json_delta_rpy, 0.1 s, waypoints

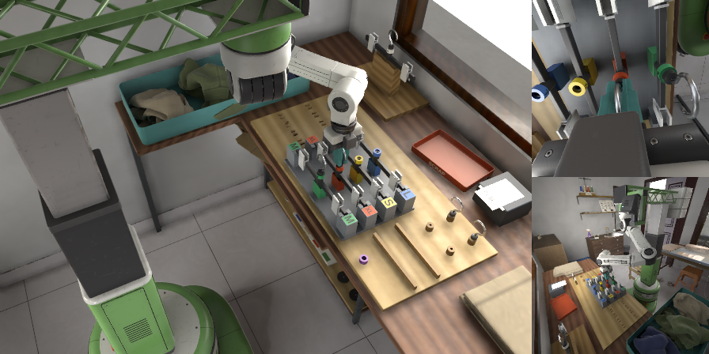R 598 33 141, 1 -5 -100, -100 -1 -1, 8. Base. Camera -27 -802 1223, 28 60 -75, 90 -44 -2

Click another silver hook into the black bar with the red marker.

{"arm": {"position": {"x": 0.2, "y": 1.1, "z": -4.3}, "rotation": {"roll": 0.4, "pitch": 0.6, "yaw": -0.5}, "grip": 0.00}, "base": {"forward": 0.3, "left": -0.5, "turn_left": 0.0}}
